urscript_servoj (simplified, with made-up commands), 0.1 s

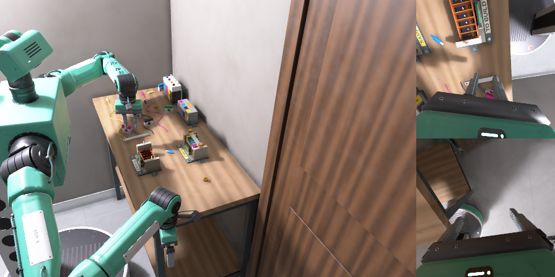R joints 26 72 -29 123 -104 98 -140, 440 -405 32, 0 0 -100, 0 -100 0, 110. L joints 81 57 -75 138 91 -98 -20, 385 217 119, 1 0 -100, -98 18 -1, 31. Torso joints 546. Base. Camera 353 -1123 961, 23 79 -57, 97 -26 3
right: servoj([0.4625, 1.2564, -0.4982, 2.1445, -1.8154, 1.7074, -2.4389])
right: rq_move(0)
left: servoj([1.4070, 1.0022, -1.3108, 2.4160, 1.5942, -1.7106, -0.3532])
left: rq_move(184)
set_torso([0.546])
set_base([0.000, 0.000, 0.0000])

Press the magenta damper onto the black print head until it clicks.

right: servoj([0.4595, 1.2553, -0.5003, 2.1431, -1.8198, 1.7043, -2.4400])
left: servoj([1.3941, 1.2032, -1.3059, 2.4409, 1.5965, -1.6769, -0.6742])
set_torso([0.548])
set_base([0.000, 0.000, -0.0003])
